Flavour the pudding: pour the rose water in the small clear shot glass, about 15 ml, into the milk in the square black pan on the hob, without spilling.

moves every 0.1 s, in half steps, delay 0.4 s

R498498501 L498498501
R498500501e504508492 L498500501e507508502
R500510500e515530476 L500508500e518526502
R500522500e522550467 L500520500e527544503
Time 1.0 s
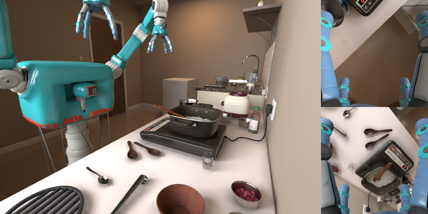C515 R449476390500600500552500586126t500427623i572500623m500572623r428500623e383444370 L500483472500600500449500414126t500573623i573500623m500427623r427500623e468449534

R502532499e527562467 L502532499e530558502
R500538500e525568470 L500540500e530564502
R498546501e525572468 L499548503e531568504
R497548499e523570470 L499548503e529566503
R500544500e520564480 L500542500e523560500
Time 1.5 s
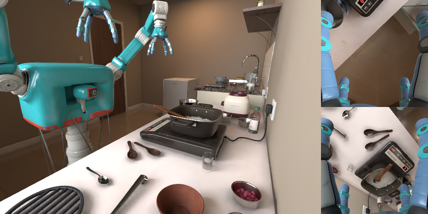C515 R449480390500600500552500586126t500427623i572500623m500572623r428500623e386450366 L501487472499600500449500414126t500573623i573500623m500427623r427500623e472454535

R500542500e520560484 L500542500e521558499
R498538501501500502500e519556487 L498538501e518556498
R498538501e517556488 L498538501501500502500e518556498
R499538503e515554488 L498540501e518556498
R498538501e511548490 L498538501e518554498
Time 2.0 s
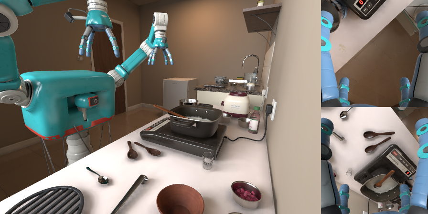C515 R450493390500600500552500586126t500427623i572500623m500572623r428500623e392468358 L501500472499600500449500414126t500573623i573500623m500427623r427500623e479472535

R498534501e506542494 L499534503e516552497
R498536501e504542494 L498536501e516554497
R498540501e506544492 L498540501e516554497
R498540501e506542492 L500540500e512550498
R498540501e506542492 L498540501e509546501
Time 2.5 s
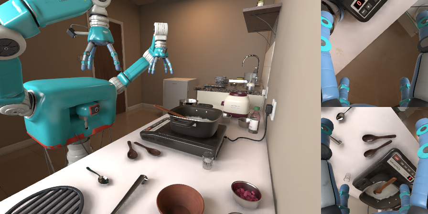C515 R450505389499600501552500586126t500427623i572500623m500572623r428500623e396483355 L501511472499600500449499414126t500573623i573500623m500427623r427500623e484487535

R498538501e506542492 L496538501e507542502
R499536503e506540492 L499536503e507540502
R499532503e504538494 L498534501e506538500
R496532501e504538494 L496532501e504538501
R496536501e506542492 L496534501e505540502
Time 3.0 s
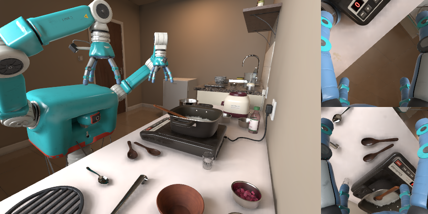C515 R450516389499600501552500586126t500427623i572500623m500572623r428500623e398495353 L501523472499600500449500414126t500573623i573500623m500427623r427500623e488501534

R496532501e504538494 L497530503499500498500e505540502
R497522503499500498500e504534499 L497522503e504536499
R494510502e502522499 L494512502e502522499
R494500502 L496502501
hold
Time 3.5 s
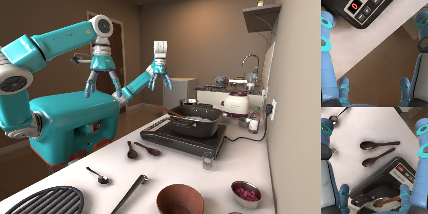C515 R450527390499600501552500586126t500427623i572500623m500572623r428500623e399505351 L501533472499600500449499414126t500573623i573500623m500427623r427500623e489512534

hold
L500500500500500500500
hold
hold
hold
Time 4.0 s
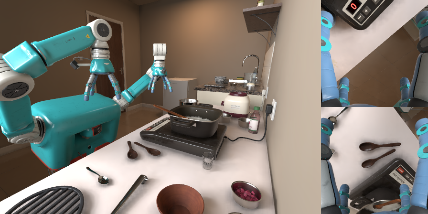C515 R449528390500600500552500586126t500427623i572500623m500572623r428500623e399510351 L500535472499600500449500414126t500573623i573500623m500427623r427500623e490516534

hold
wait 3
R520502495499498498500t500502500i498500500m500498500r502500500e505498507
R545506490499496496500t500506502i491500503m500491503r509500503e510494517
R571512483495486493500t500503500i497500500m500497500r503500500e519492529
R583516477492478490500t500504501i494500502m500494502r506500502e530500530
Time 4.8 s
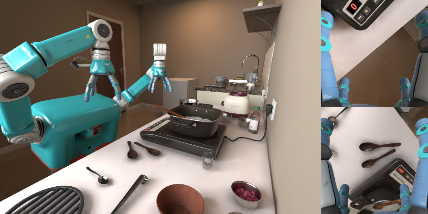C515 R449529390500600500552500586126t500427623i572500623m500572623r428500623e399510351 L500535472499600500449500414126t500573623i573500623m500427623r427500623e490516534

R580516476489472487500t500512502i481500503m500481503r519500503
R571518479488468483500t500503500i499500499m500499499r501500499
R564516483488468483500t500501499i502500498m500502498r498500498
R562516484488468483500t500498498i506500497m500506497r494500497
R562518482490468483500t500501499i501500498m500501498r499500498
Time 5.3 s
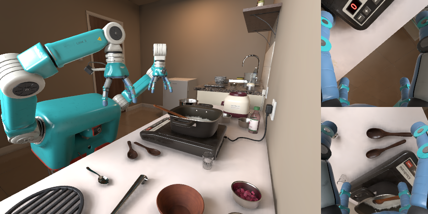C515 R466532385505600497541501591121t500432624i566500625m500566625r434500625e404509356 L500535472499600500449500414126t500573623i573500623m500427623r427500623e490517534

R561520480490468483500t500504499i495500499m500495499r505500499e514516497
R559518481488470483500t500506499i497500499m500497499r503500499
R558518484488470483500i496500500m500496500r504500500
R558522484488468483500t500503500i496500500m500496500r504500500
R558522484490468483500t500505500i495500500m500495500r505500500
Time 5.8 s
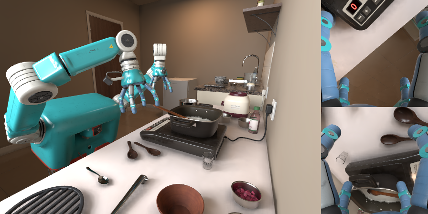C515 R484538380523597491512507599112t500437624i562500624m500562624r438500624e411514358 L500536472499600500449500414126t500573623i573500623m500427623r427500623e490516534

R554520485490468484500t500507500
R552522486488468485500t500506500i496500500m500496500r504500500
R552524486488468483500t500506500i495500500m500495500r505500500e509522490
R550524486490470483500t500507500i492500500m500491500r509500500
R546524486490470483500t500501500i491500500m500491500r509500500
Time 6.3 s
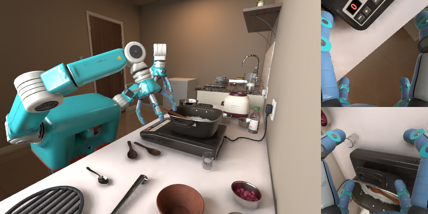C515 R501544375540591490484518597098t500445623i556500623m500556623r444500623e416520357 L500536472499600500449500414126t500573623i573500623m500427623r427500623e490517534

R545526488488468483500t500509499i480500498m500480498r520500498
R543526489488468483500t500499500i495500500m500496500r504500500
R541526490490468484500t500500501
R545532488490470484500t500501500i502500500m500503500r497500500
R548540491490472484500t500502500i503500500m500503500r497500500
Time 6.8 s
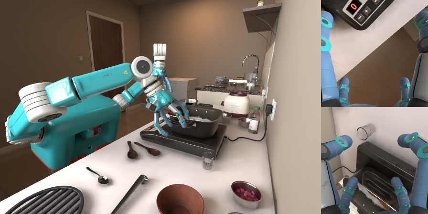C515 R514551371554584494462531587082t500453623i548500623m500548623r452500623e419527355 L500536472499600500449500414126t500573623i573500623m500427623r427500623e490517534

R541540496494482489500
R529532498496492495500
R513516500
hold
hold
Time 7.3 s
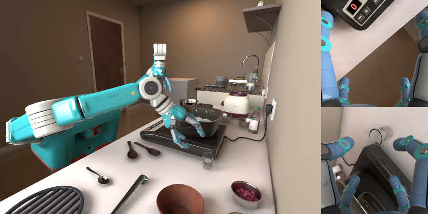C515 R528561369567575504444546568073t500456623i542500623m500542623r457500623e423537352 L500536472499600500449500414126t500573623i573500623m500427623r427500623e490517534

hold
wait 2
R498494501
R498492501
hold
hold
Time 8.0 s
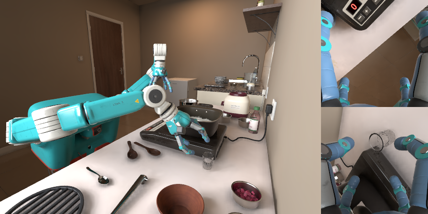C515 R531565368567574505443548567074t500456623i543500623m500543623r457500623e425541353 L500536472499600500449500414126t500573623i573500623m500427623r427500623e490517534

hold
R506512500
R514526497i499500500m500499500r501500500
R520538497t500504500i494500500m500494500r506500500
R521540499t500503500i497500500m500497500r503500500
R521536499t500503500i496500500m500496500r504500500e517520517
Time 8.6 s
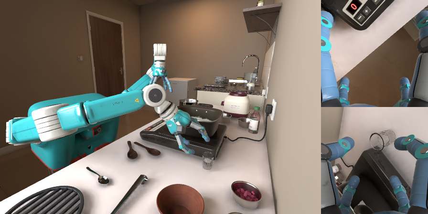C515 R531564368567574505443548567074t500456623i543500623m500543623r456500623e425541353 L500536472499600500449500414126t500573623i573500623m500427623r427500623e490517534

R522534501t500507499i491500499m500491499r509500499e514518521
R520530501t500501500i499500500m500499500r501500500
R518530502t500505499i494500499m500494499r506500499
R514522504t500502501i499500501m500499501r501500501
R509512501t500503500i496500500m500496500r504500500
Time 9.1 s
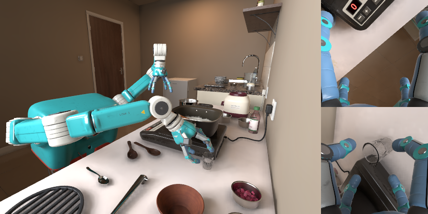C515 R536574368567574505443548567068t500459623i540500623m500540623r460500623e429546357 L500535472499600500449500414126t500573623i573500623m500427623r427500623e490516534

R504504501t500506499i490500498m500490498r510500498
Rt500501500i501500500m500501500r499500500
Rm500502500r498500500
Rt500502501i499500501m500499501r502500501
Rt500504501r504500501
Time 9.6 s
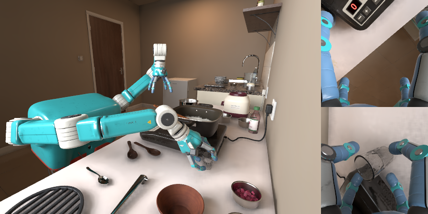C515 R541582368567574505443548567057t500464623i534500623m500535623r465500623e433551362 L500536472499600500449500414126t500573623i573500623m500427623r427500623e490516534

Rt500505500
Rt500505500i495500500m500496500r505500500
Rt500506500i496500500m500496500r506500500
Rt500503500i496500500m500496500r503500500
Rt500499499i496500500m500496500r500500499
